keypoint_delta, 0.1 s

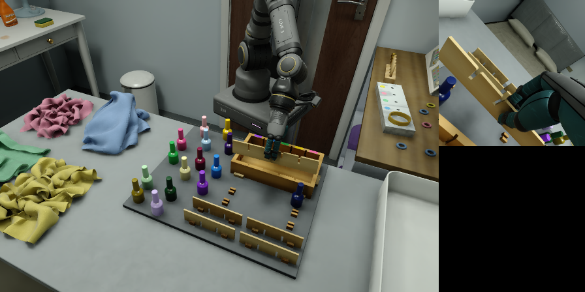R 144 517 596, -4 99 -9, -42 -10 -90, 1, tips 13 34 105, 18 47 105, 3 47 105. Base. Camera 1439, 1 64 77, 100 -1 0

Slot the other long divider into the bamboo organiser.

R526522559490497479494496487t500505498i500497499m500499499 B500500500
